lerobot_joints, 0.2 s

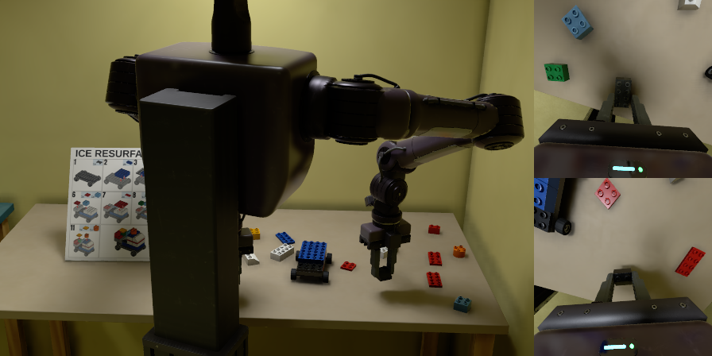R joints 79 51 -114 106 -60 -15 -82, 392 -226 62, 0 0 -100, 71 -71 0, 31. L joints 68 29 -118 124 -67 -38 38, 217 96 54, 0 0 -100, 59 -81 0, 30. Torso joints 814. Base. Camera -1030 -530 852, 86 36 -36, 39 -92 0
{"right_j1.pos": 79.0, "right_j2.pos": 50.6, "right_j3.pos": -114.1, "right_j4.pos": 105.9, "right_j5.pos": -60.1, "right_j6.pos": -15.3, "right_j7.pos": -82.3, "right_grip.pos": 28, "left_j1.pos": 67.7, "left_j2.pos": 29.4, "left_j3.pos": -117.6, "left_j4.pos": 123.9, "left_j5.pos": -67.0, "left_j6.pos": -37.6, "left_j7.pos": 37.8, "left_grip.pos": 27, "t1.pos": 813.5, "forward.pos": 0.0, "left.pos": 0.0, "turn_left.pos": 0.0}

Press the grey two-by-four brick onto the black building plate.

{"right_j1.pos": 77.6, "right_j2.pos": 43.1, "right_j3.pos": -110.1, "right_j4.pos": 104.6, "right_j5.pos": -64.2, "right_j6.pos": -15.7, "right_j7.pos": -66.5, "right_grip.pos": 16, "left_j1.pos": 67.7, "left_j2.pos": 29.5, "left_j3.pos": -117.6, "left_j4.pos": 123.9, "left_j5.pos": -67.0, "left_j6.pos": -37.6, "left_j7.pos": 37.7, "left_grip.pos": 27, "t1.pos": 813.5, "forward.pos": -0.2, "left.pos": 0.0, "turn_left.pos": 0.0}
